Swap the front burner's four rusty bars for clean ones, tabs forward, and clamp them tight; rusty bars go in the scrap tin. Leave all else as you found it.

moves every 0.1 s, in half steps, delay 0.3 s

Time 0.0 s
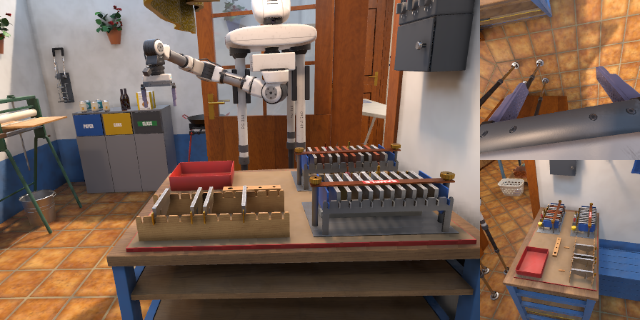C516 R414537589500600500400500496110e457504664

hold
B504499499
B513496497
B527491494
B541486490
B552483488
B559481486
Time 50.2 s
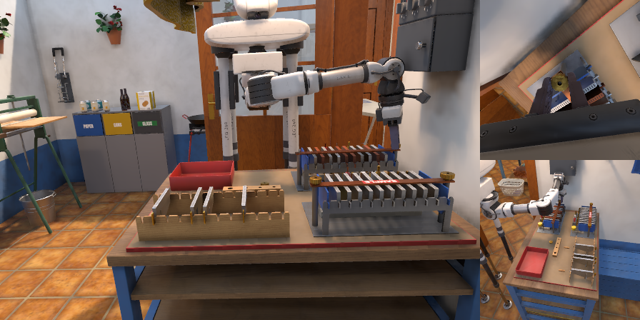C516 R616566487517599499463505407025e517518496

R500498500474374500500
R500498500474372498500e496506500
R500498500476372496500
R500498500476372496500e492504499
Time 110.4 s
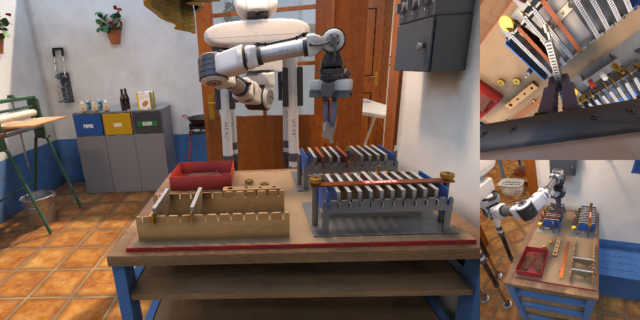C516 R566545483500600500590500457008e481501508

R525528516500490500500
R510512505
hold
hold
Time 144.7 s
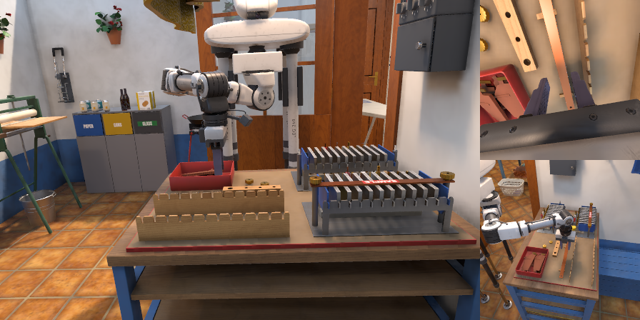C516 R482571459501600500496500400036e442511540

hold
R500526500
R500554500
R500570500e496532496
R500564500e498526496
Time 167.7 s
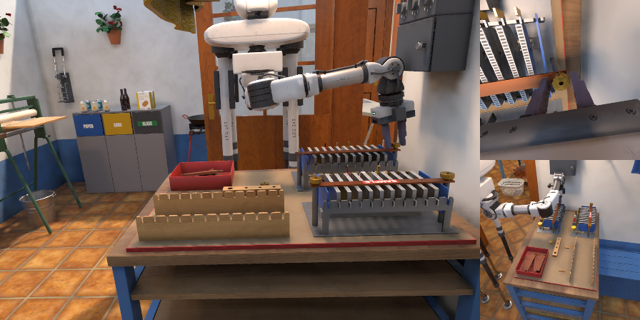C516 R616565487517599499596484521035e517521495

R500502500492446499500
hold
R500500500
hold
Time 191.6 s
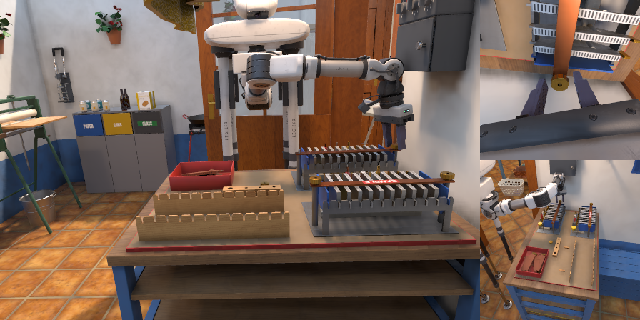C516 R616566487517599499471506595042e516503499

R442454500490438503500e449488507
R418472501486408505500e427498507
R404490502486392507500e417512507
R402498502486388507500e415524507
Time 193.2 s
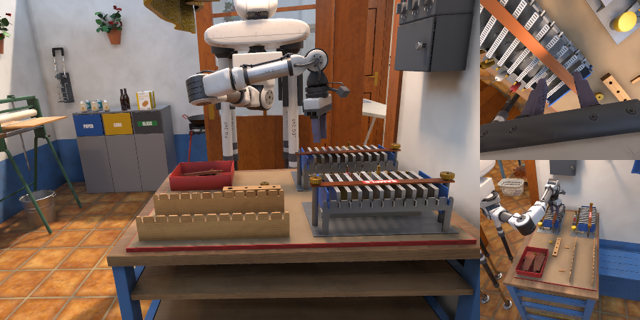C516 R556557488507600499454503411042e467517512

R402500502498386506500e437482570
R404504502498388506500e446486569
R410524502500396506500e450492567
R422546501500408506500e456518555
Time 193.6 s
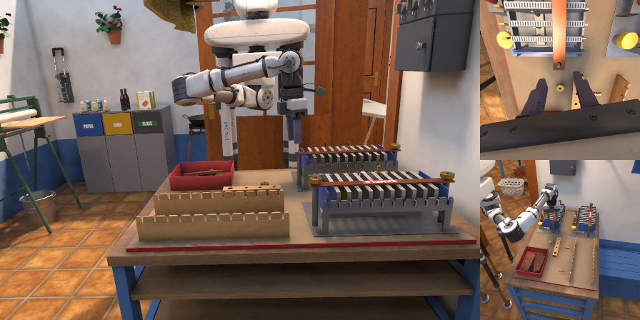C516 R537558489504600499529498404042e453517523

R450570501500440504500e470540534
R478584501500470502500e483548515
R494582500e492544503
R498566500e496532502
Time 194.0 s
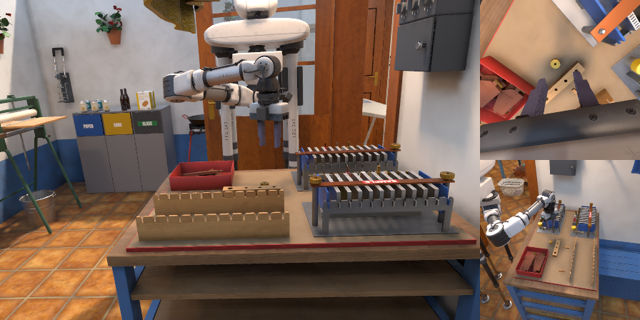C516 R519562489501600500585499447042e442516537

R500538500
hold
hold
hold
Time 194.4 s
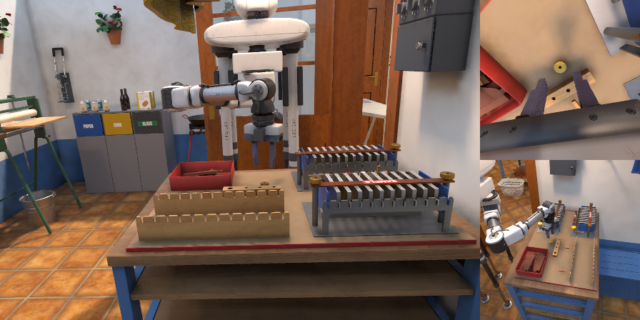C516 R516577489500600500591500459042e440525539

hold
R500522498
R498544498
R498554498
R498550498
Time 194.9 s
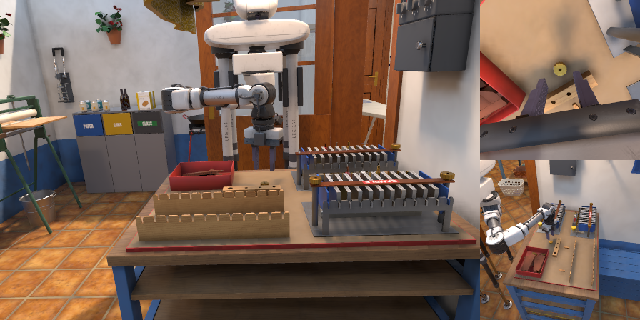C516 R516579490500600500591500459042e440526539

R500542498
R500534500
R500518500
hold
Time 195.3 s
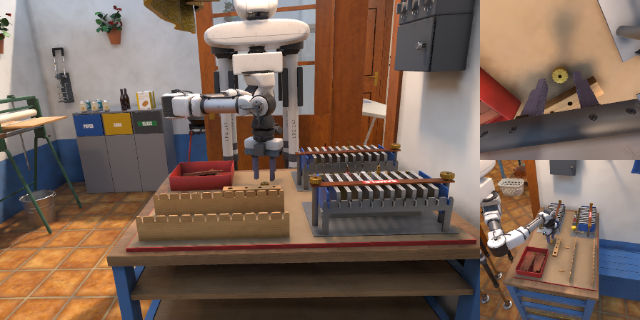C516 R515588489500600500591500459042e440531539

R500500500
R500500500500500500460
R500500500500500500460
R500500500500500500460e500492500
hold
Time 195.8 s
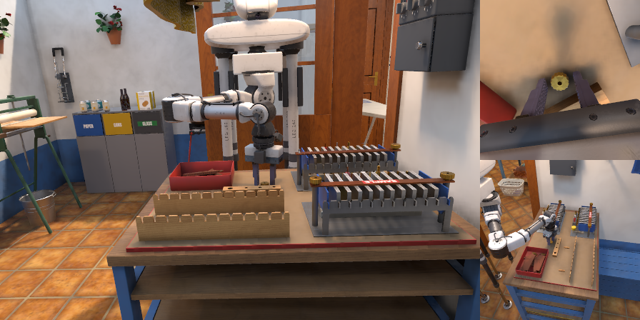C516 R515593489500600500591500459042e440534539

hold
R500500500500500500468
hold
hold
hold
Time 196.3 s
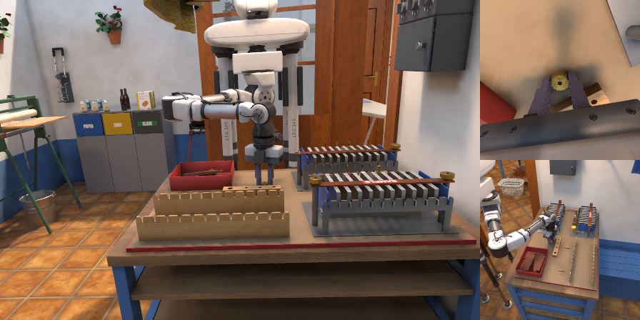C516 R515593489500600500591500459027e440533539

hold
R500470500
R500438500
R500406500
R502394502e504446498
R502384500500498500500e506438498
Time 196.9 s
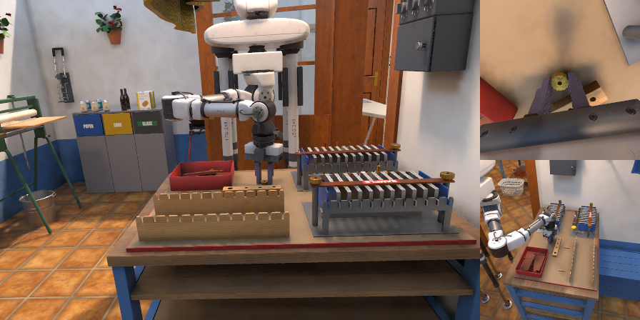C516 R515589489500600500591500459027e440532539

R508386501500490500500e510440495
R530400502502460500500e523440479
R554422501502428500500e536436466
R572454501502404500500e545460451
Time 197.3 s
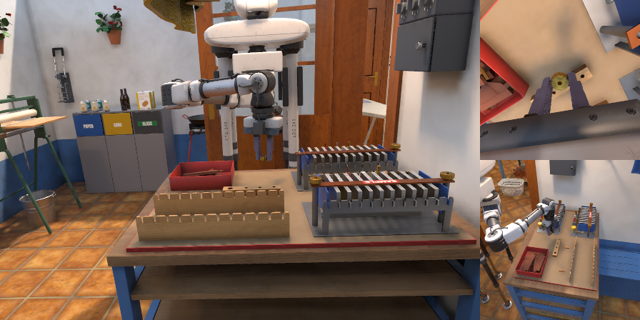C516 R516568489500600499592500460027e440522539

R578480499500394500500e548498439
R580498499500392500500e550522433
R578502499500396500500e552522437
R564502500500416500500e545516451
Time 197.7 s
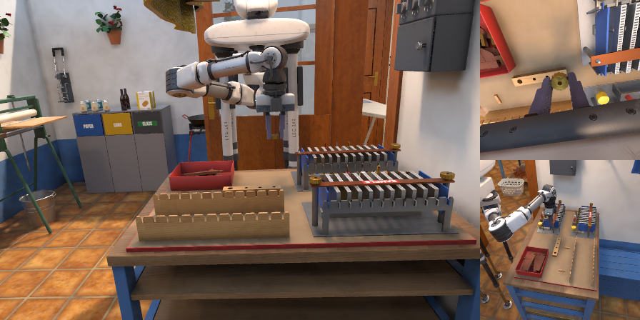C516 R527554489500600500599500510027e447510532

R546500501500438500500e536512464
R522498499500466498500
R508500501
hold
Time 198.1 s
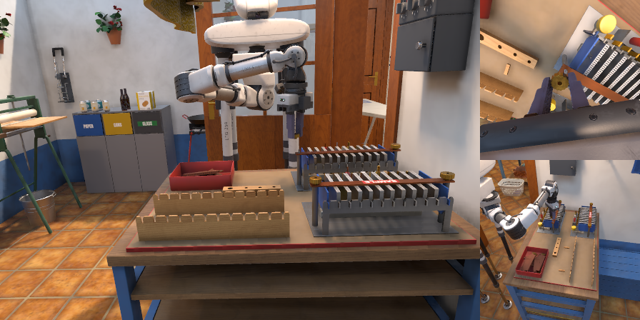C516 R541554489500600500573500569027e457514520

R500500500
hold
R500508500
R500526500
R502538500500498500500
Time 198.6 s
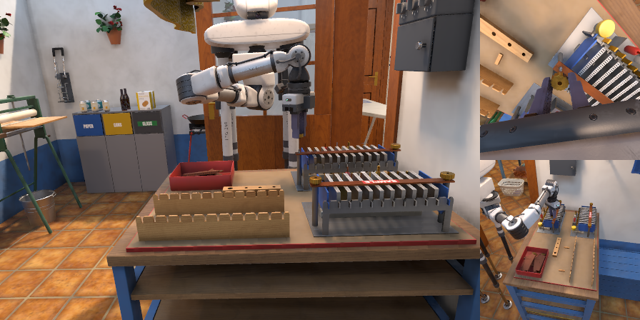C516 R543554489501600500566500576027e459516518

R502538500
R502530500e498510500
R500522500
R500518500
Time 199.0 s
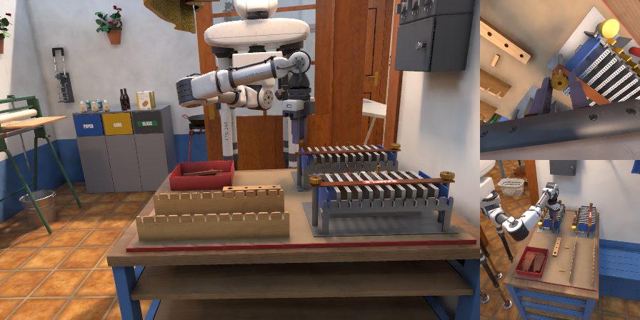C516 R543559489501600500565500576027e459518517

R500516500
R500512500
hold
hold
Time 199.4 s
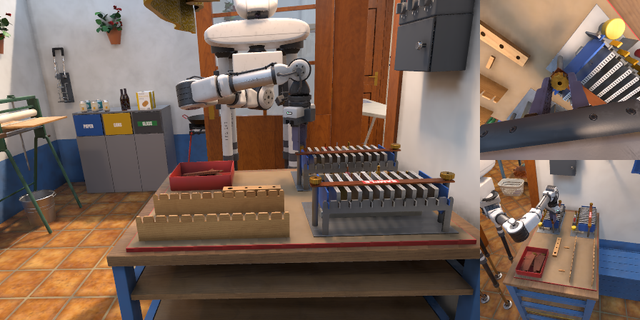C516 R543564489501600500565500576027e459520517

R500502500500550500500
R500502500500598500500e498476506
R500502500500626500500
R500502500500628500500e497464510
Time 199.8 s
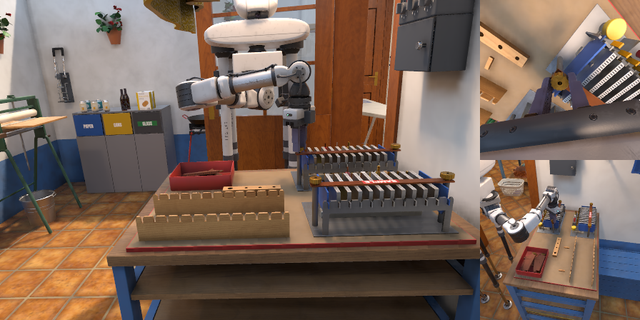C516 R543565489501600500566500575026e458521517

R500502500500630500500
R500502500498630500500e499464510
R502502500498628500500e501460510
R502502500500628500500
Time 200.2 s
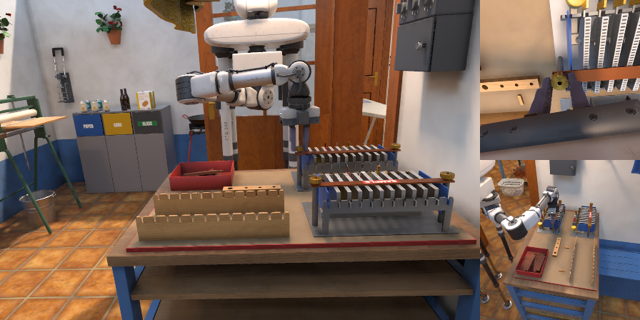C516 R543565489500600500600500500026e458516518

R502502500500628498500e505462510
R502502500500628498500
R502502500498628498500
R504502498498630500500e502488502
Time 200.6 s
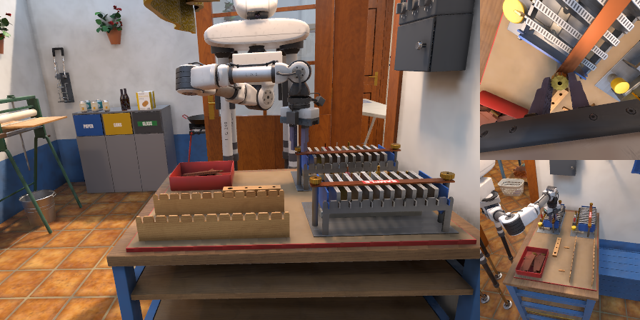C516 R543565489500600500562500422026e458509520

R504502498498630500500
R504502498498628498500e500506498
R502502498498628498500
R500502498498628498500e500498502
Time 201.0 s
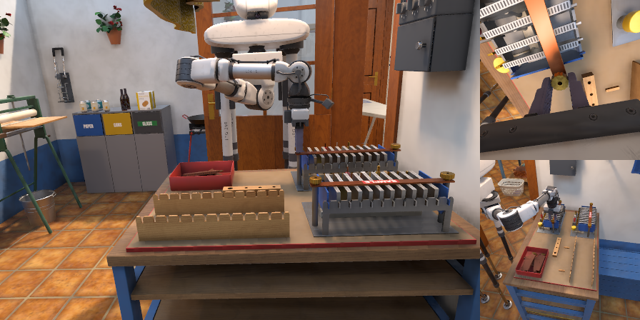C516 R543565489499600500478500402026e459503522

R500502498498628498500e498502500
R500502498498628498500
R500502500498630498500e500508498
R502502500498630498500
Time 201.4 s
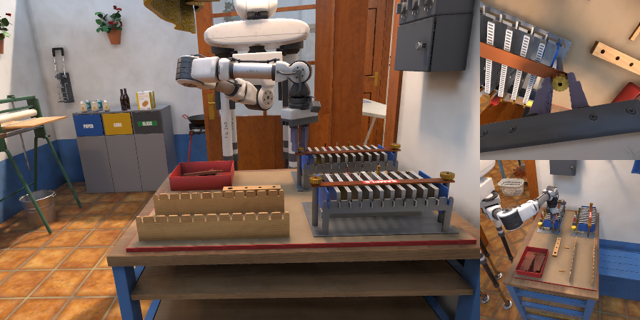C516 R543565489500600500411500455025e459502522

R502502500498628498500e498512498
R502502500498628498500
R502502498498628498500
R502502498498620498510
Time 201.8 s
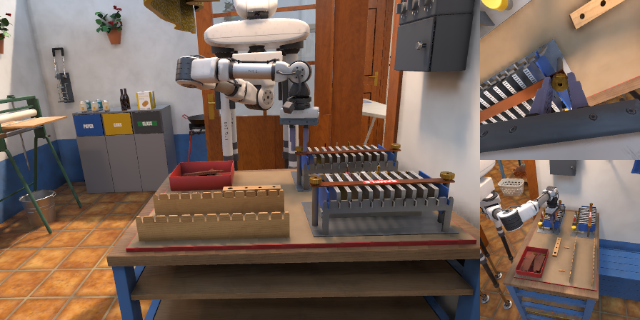C516 R543565489500600500409500541025e459502522

R502502498498580500500
hold
hold
R502502498498500498500
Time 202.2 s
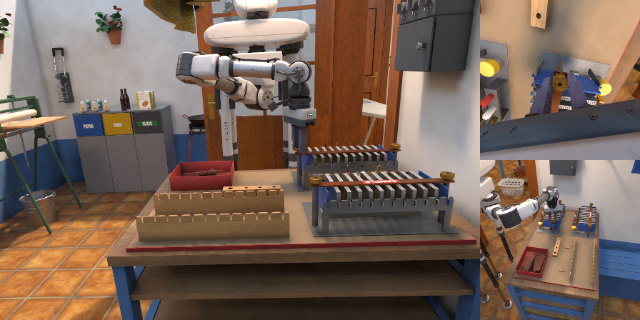C516 R543565489500600500470500595025e460499523

hold
R500500500500492500500
R500500500500450500500
R500500500500404500500e495534490
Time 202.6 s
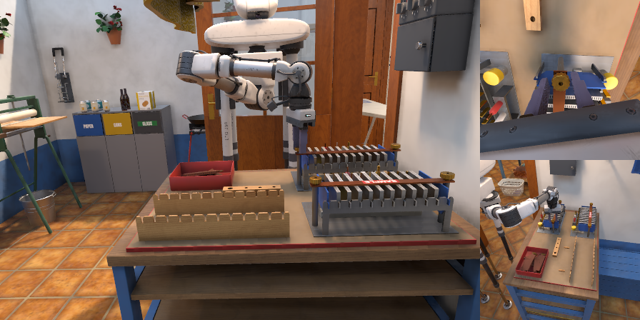C516 R543565489500600500477500597035e460498523

R498500500500378500500
R500500500500372502500e497536488
R500500500502372502500
R500500500502372502500
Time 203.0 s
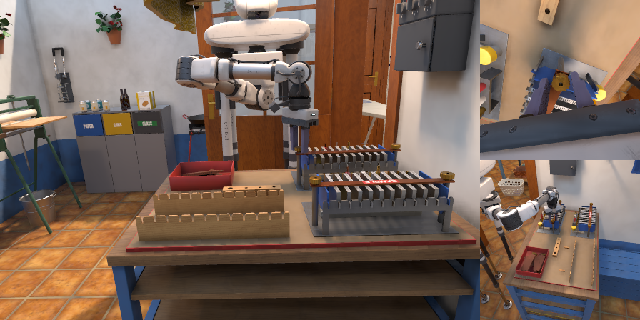C516 R543565489501600500438501579035e459502523

R500500500502372500500e501538488
R500500500500370500500
R500500500500372500500e501530492
R500502500500372500500
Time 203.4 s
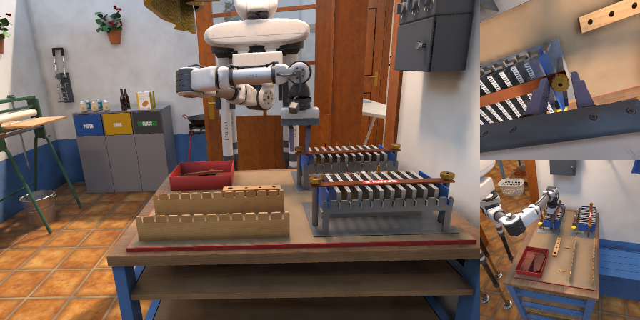C516 R543565489500600500400500502035e458510520

R500500500500372502500e502528492
R500500500500372502500
R500500500500372502500e504516494
R500500500500372500500e500492502
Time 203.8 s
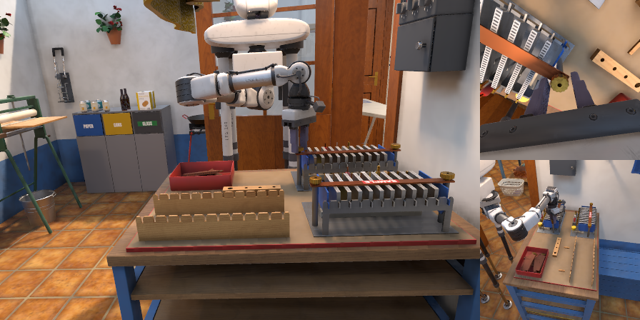C516 R543565489501600500436500423035e458517518

R500500500500370500500e498488504
R500500500500370500500
R500500500502372500500e500500500
R500500500502372502500e502488500
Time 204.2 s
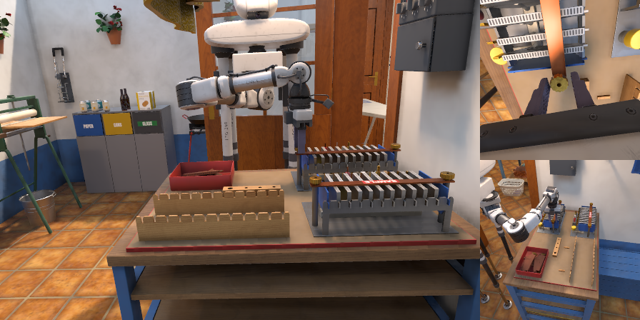C516 R543565489500600500519500402035e458520517

R500500500500372502500e500496500
R500500500500372500500e502516496
R500500500500372500500e496494504
R500500500500372500500e500492502
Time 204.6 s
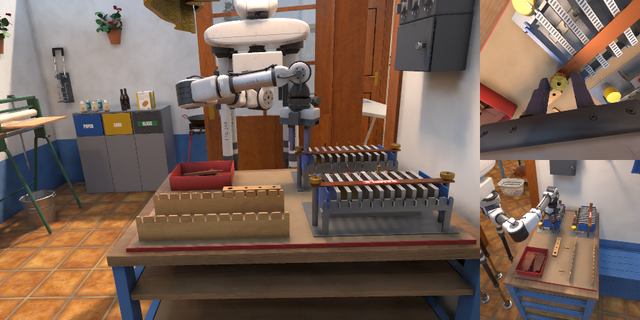C516 R543565489500600500588500453035e458519518

R500500500500372500500e502506498
R500500500500380500465
R500500500500420500500
R500500500500466500500
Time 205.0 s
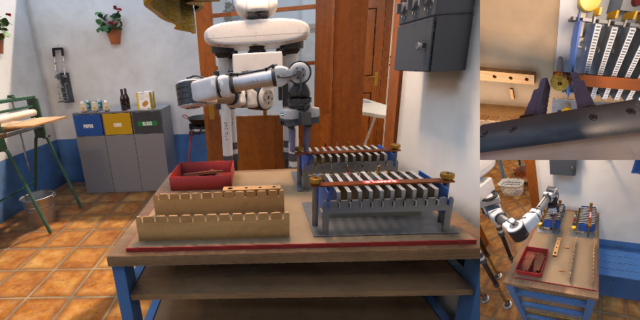C516 R543565489500600500592500539035e458519518

R500500500
hold
hold
hold
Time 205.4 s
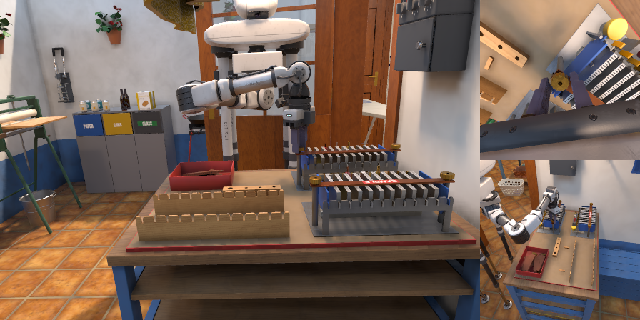C516 R543565489501600500565500576027e459524517

hold
R500500500500550500500e502482502
R500502500500598500500
R500502500500626500500e500468506
R500500500500628500500
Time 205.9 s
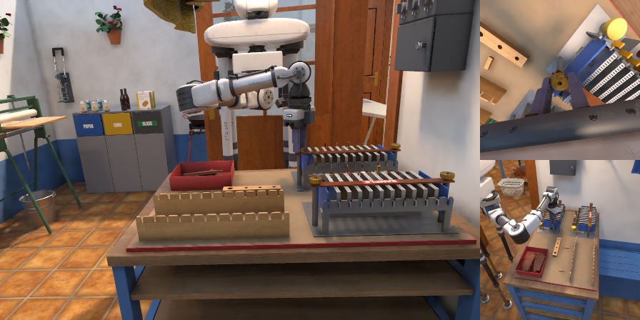C516 R543565489501600500566500575026e459524517

R500500500500628500500e498468508
R500502500500628500500e497464510
R502502500498628500500
R502502500498628500500e499464510
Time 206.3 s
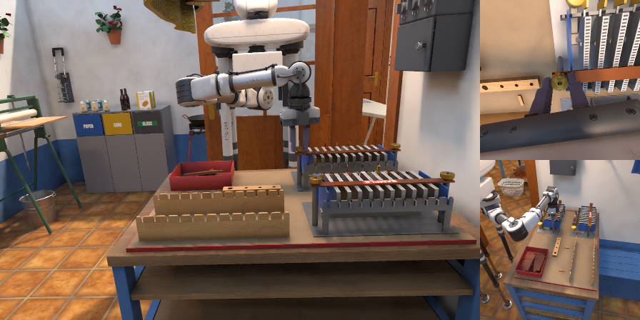C516 R543565489500600500600500499026e458518518

R502502500498628498500
R502502498500630498500e501462512
R502500498498630498500
R502500498498628498500e507456512
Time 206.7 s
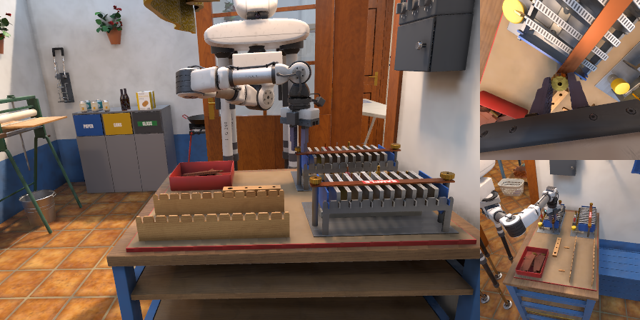C516 R543565489500600500563500422025e458511520

R502500498498628498500e504484504
R502500498498628500500
R502502498498628500500e500504498
R502502498498628500500e498506498
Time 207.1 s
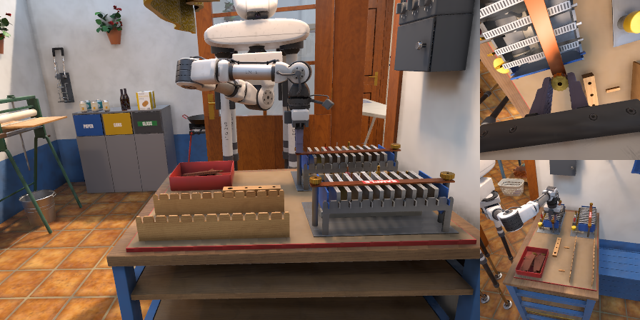C516 R543565489500600500479500402025e459503522

R502502496498630500500
R502502496498630500500e498502500
R502502496496628500500
R502500496498628500500e498504500
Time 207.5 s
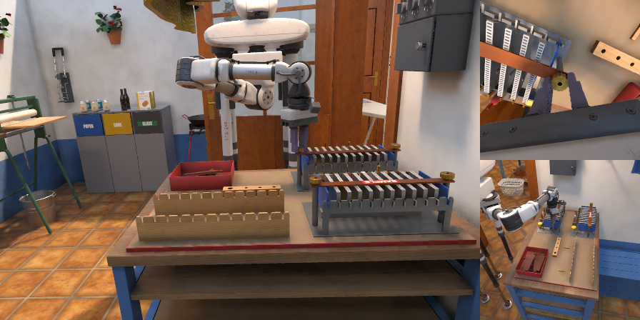C516 R543565489500600501411500455025e459503522

R500500496498628500500e500502500
R500500496498628500500e500502500
R500502496498628500500e500504498
R500502498498622500510
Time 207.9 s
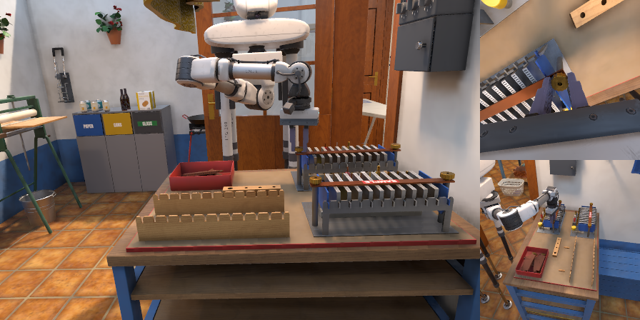C516 R543565489500600501409500541025e459502522

R500500498498580500500
R500500498498534502500
hold
R500500500498492500500
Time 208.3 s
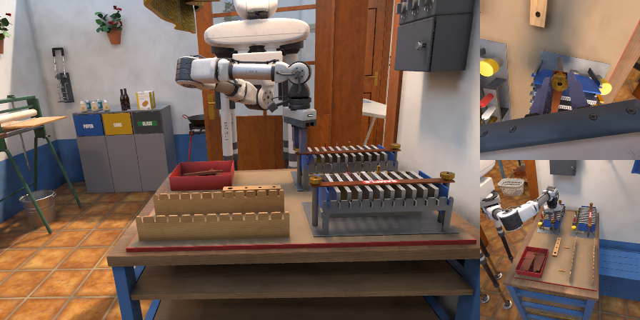C516 R543565489501600501470500596025e459502522

R500500500500450500500
R500500500500404500500
R500500500502378500500e495542488
R500502500500372500500
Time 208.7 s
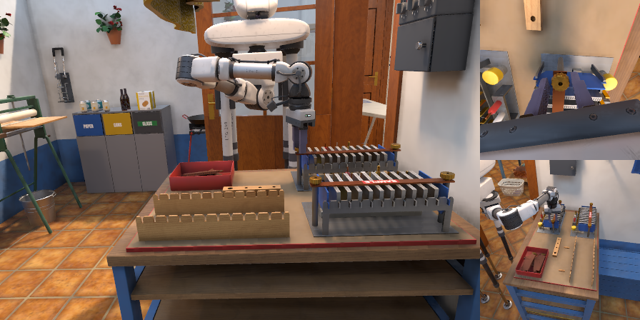C516 R543565489500600500473501596035e459501523

R500500500500372502500e499534490
R500500500500372502500
R500500500500372502500e503530490
R500500500502370500500
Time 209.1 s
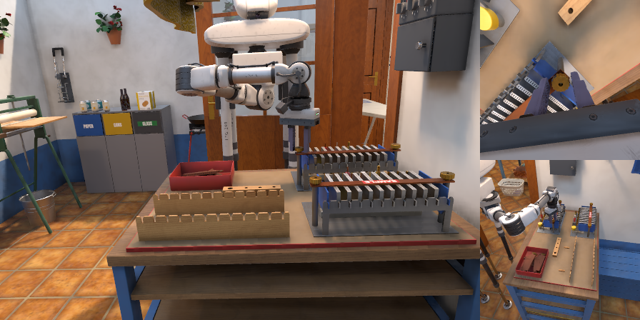C516 R543566489501600500411501545035e458509520

R500500500502370500500e501530492
R500500500500372500500
R500502500500372502500e500526494
R500502500500372502500e502512496
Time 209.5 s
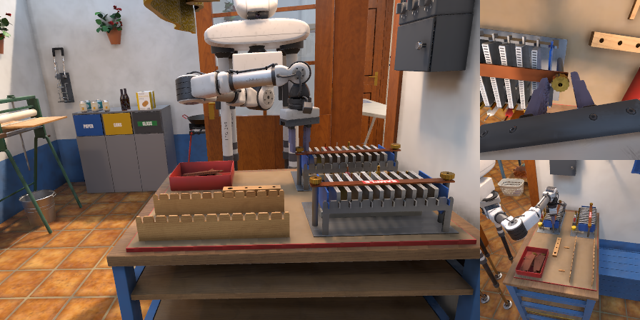C516 R543565489500600500409500458035e458516519

R500500500500372502500e500488502
R500498500500372500500e500492502
R500500500500372500500
R500500498500372500500e502496500
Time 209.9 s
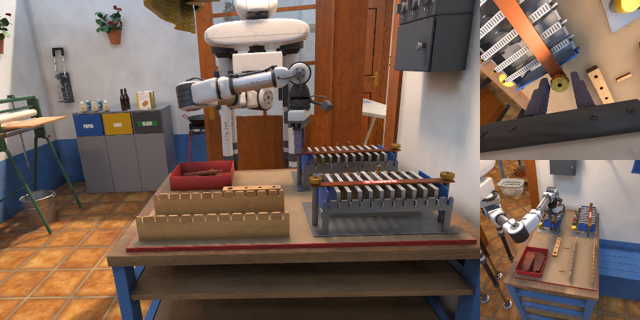C516 R543566489500600500475500403035e458521517

R500500500500372502500e500486502
R498498500500372502500
R500500502502370500500e502516496
R500502500502370500500e500492502
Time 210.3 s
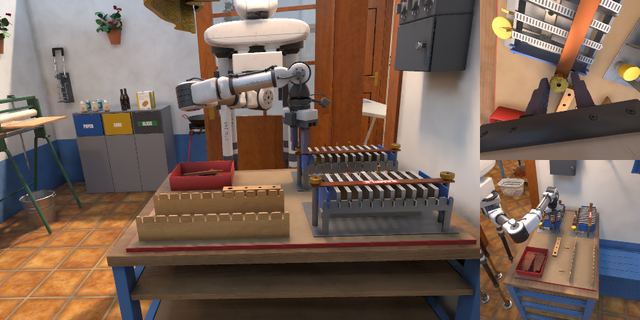C516 R543566489500600500559500419035e458521517

R500500500500372500500e498488504
R500500500500372500500
R500500500500372500500e504522494
R500500498500380500465
